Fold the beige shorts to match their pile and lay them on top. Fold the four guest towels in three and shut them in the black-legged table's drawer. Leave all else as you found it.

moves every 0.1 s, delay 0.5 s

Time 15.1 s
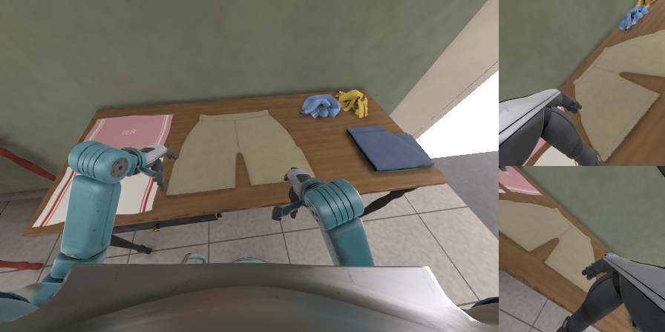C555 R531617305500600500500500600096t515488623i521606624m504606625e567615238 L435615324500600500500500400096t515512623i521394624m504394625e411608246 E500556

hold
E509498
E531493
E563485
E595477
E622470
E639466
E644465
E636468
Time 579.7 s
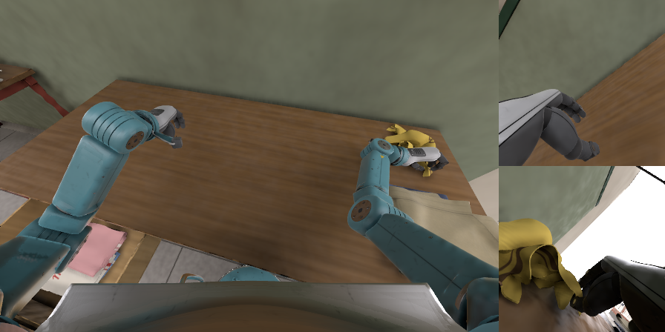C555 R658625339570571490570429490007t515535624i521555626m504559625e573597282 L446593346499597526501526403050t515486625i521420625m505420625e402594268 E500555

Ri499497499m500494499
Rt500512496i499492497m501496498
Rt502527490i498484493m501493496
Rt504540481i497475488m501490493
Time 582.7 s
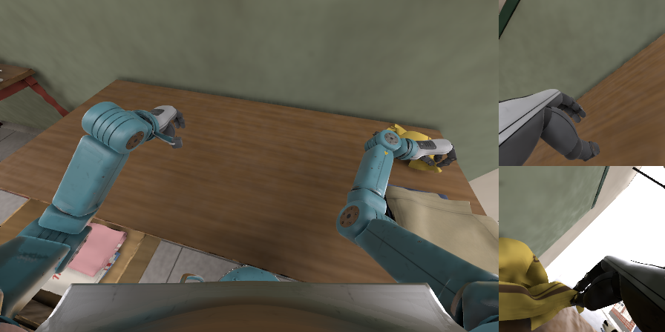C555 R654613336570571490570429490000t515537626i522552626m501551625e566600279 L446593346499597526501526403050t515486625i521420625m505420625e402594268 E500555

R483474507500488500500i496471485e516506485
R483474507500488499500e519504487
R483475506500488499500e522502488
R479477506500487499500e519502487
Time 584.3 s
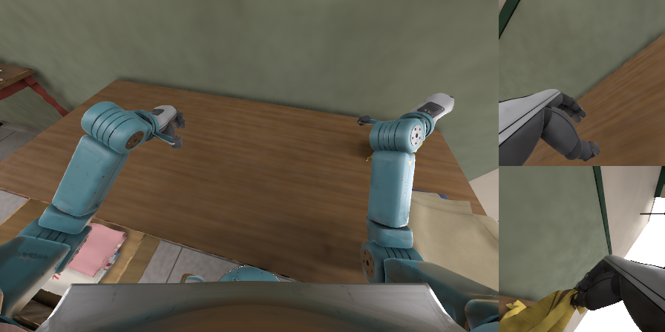C555 R618576347562566542556425536000t516537626i521551626m502550625e578608261 L446593345499597526501526403050t515486625i521420625m505420625e402594268 E500555

R470483501501485500500
R469484500502485499500
R469485500502485499500
R469485501502485499500
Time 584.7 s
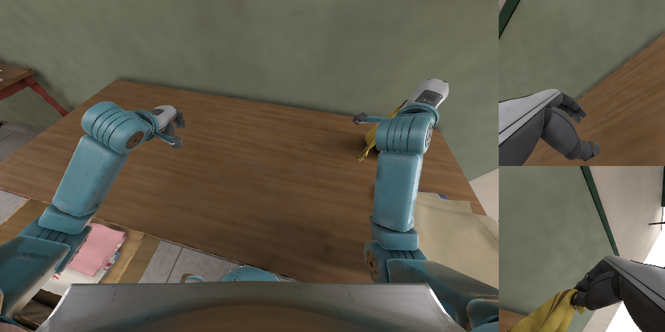C555 R606567350553565555545424546000t516537626i521551626m502550625e580607262 L446593345499597526501526403050t515486625i521420625m505420625e402594268 E500555

R469485501502485500500e506495506
R470485501502485500500
R470484501502485499500
R470484501502485499500
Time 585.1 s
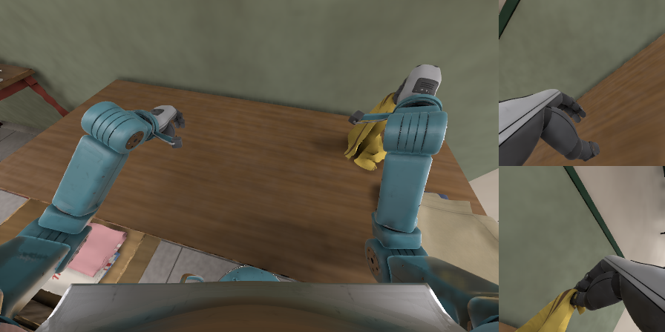C555 R592561351541563566534422553000t516537626i521551626m502549625e581606263 L446593345499597526501526403050t515486625i521420625m505420625e402594268 E500555

R469484501502485499500
R469485501502485500500
R469485501502485500500
R470487503502487500500
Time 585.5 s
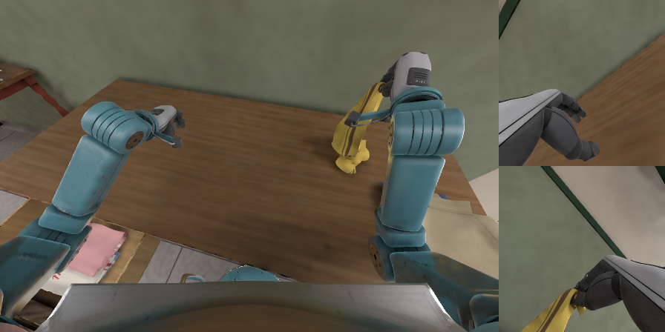C555 R579554351526560575521420557000t517537626i521551626m502549624e582604267 L446593346499597526501526403050t515486625i521420625m505420625e402594268 E500555

R470488505502489500500
R469489507502490500500
R469490507503490500500
R470490506503490501500
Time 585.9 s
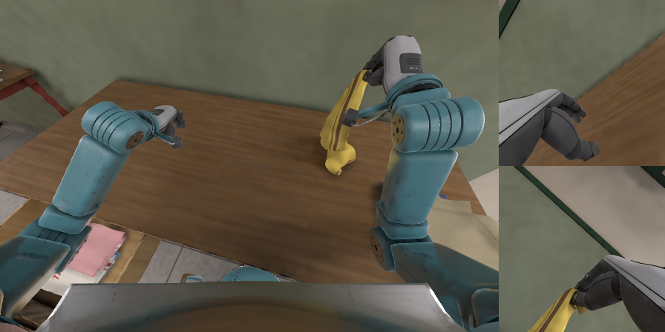C555 R565547352510558581508419558000t517537626i521551626m502549624e583601271 L446593346499597526501526403050t515486625i521420625m505420625e402594268 E500555

R470490506502490501500
R469489506502490500500
R469489507503490500500e495491512
R470489506503491500500e500490512
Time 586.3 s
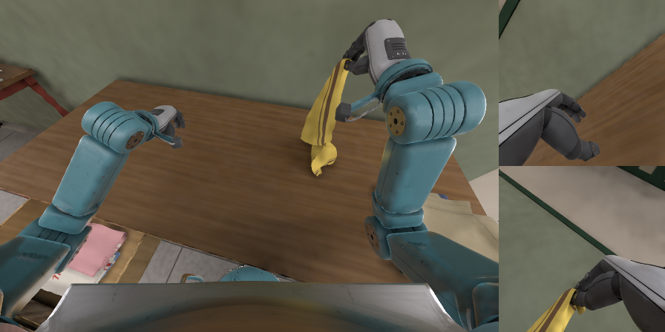C555 R551542354497556583499417556000t517537626i521551626m502549624e579599277 L446593345499597526501526403050t515486625i521420625m505420625e402594268 E500555

R472491506502491501500e499490511
R482495504501494500500
hold
hold
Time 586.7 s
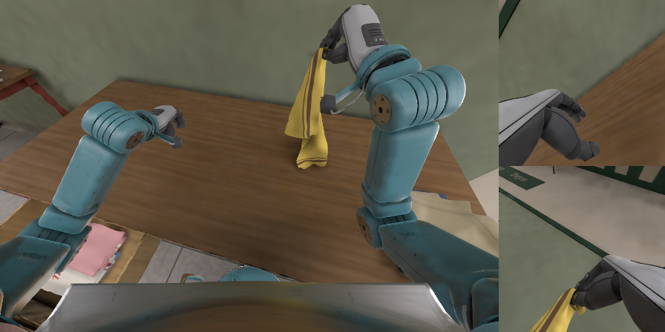C555 R538538357485553584491415552000t517538626i521551626m502549624e576596282 L446593345499597526501526403050t515486625i521420625m505420625e402594268 E500555

hold
R500498500 L500499500
R500493499501500501500e497496498 L500493500e504497499
R500486499e495489496 L500486499e507491497
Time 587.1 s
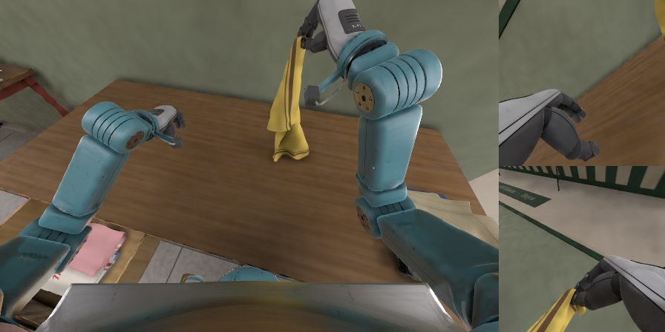C555 R528535359477551583486414549000t517538626i521551626m502549624e575593285 L446593346499597526501526403050t515486625i521420625m505420625e402594268 E500555

R501478498e495481495 L500479499e508485496
R500474498e495475497 L500474499501500500500e508480498
R500473500e496474498 L500473500e507479499
R500477501e497476497 L500476500e506479498
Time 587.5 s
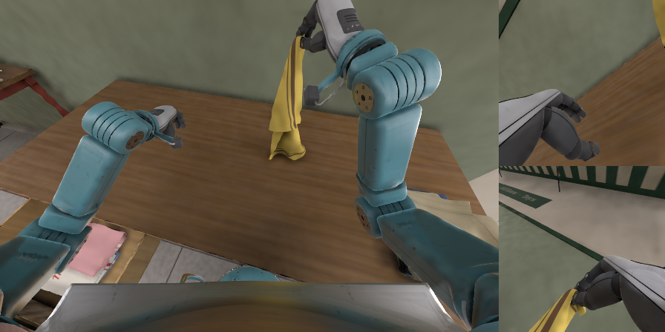C555 R528534359476551583486414549000t517538626i521551626m502549624e575592285 L446593346499597526501526403050t515486625i521420625m505420625e403593268 E500555

R500479500e498478495 L500479500e505480497
R500479500e497478495 L500479500e505480498
R500479500e497478496 L500479500e505480498
R500480500e498479495 L500480500e505480497
